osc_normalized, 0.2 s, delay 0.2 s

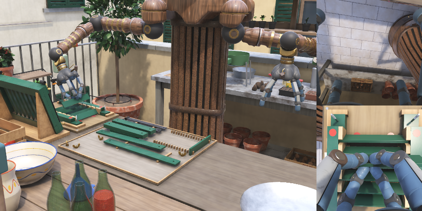R 405 -600 131, 9 52 -85, 54 -74 -39, 12, tips 0 -16 178, 15 -1 177, -1 16 177, -15 2 177. L 395 548 244, 0 0 -100, 63 -77 0, 195, tips 0 110 179, 110 0 179, 0 -110 179, -110 0 179. Base. Camera 2086 582 728, -89 -35 -31, -37 93 1

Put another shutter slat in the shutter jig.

[-0.100, -0.363, -0.010, 0.067, -0.006, 0.004, 1.00, 0.000, 0.000, 0.000, 0.000, 0.000, 0.000, 0.000, 0.000, 0.000, 0.000, 0.000, 0.000, 0.000, 0.000, 0.000, 0.000, 0.000, 0.000, -1.00, 0.000, 0.000, 0.000, 0.000, 0.000, 0.000, 0.000, 0.000, 0.000, 0.000, 0.000, 0.000, 0.000, 0.000, 0.000]
